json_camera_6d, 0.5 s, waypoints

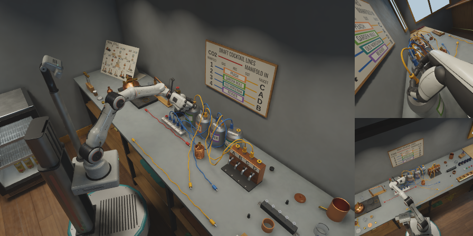R 138 -106 1809, 87 20 44, 27 55 -79, 4, tips 26 48 155, 25 84 157, 9 64 89, -14 62 79, -31 59 72. Base. Camera 2029, -6 -79 -61
{"arm": {"position": [0.138, -0.106, 1.809], "rotation": [0.405, -0.808, -0.428, 0.268, 0.552, -0.790], "gripper": 0.004, "thumb": [0.026, 0.048, 0.155], "index": [0.025, 0.084, 0.157], "middle": [0.009, 0.064, 0.089], "ring": [-0.014, 0.062, 0.079], "little": [-0.031, 0.059, 0.072]}, "base": [0.000, 0.000, 0.000]}

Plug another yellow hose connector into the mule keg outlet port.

{"arm": {"position": [0.142, -0.111, 1.806], "rotation": [0.403, -0.811, -0.424, 0.267, 0.547, -0.793], "gripper": 0.010, "thumb": [0.026, 0.045, 0.154], "index": [0.025, 0.088, 0.157], "middle": [0.009, 0.064, 0.088], "ring": [-0.015, 0.062, 0.079], "little": [-0.031, 0.059, 0.072]}, "base": [0.000, 0.000, 0.000]}
